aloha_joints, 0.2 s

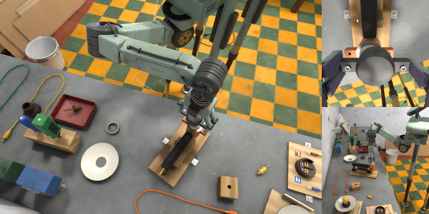R joints 8 113 -70 113 119 -99 100, 462 325 173, 0 -1 -100, 17 -98 1, 102. Torso joints 604. Base. Camera 750 466 824, -32 -34 -89, -74 68 0
[0.147, 1.965, -1.226, 1.965, 2.074, -1.721, 1.749, 0.85, 0.604, 0.000, 0.000, 0.000]

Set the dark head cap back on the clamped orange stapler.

[0.122, 1.971, -1.254, 1.961, 2.064, -1.691, 1.759, 0.77, 0.603, 0.000, 0.000, 0.000]
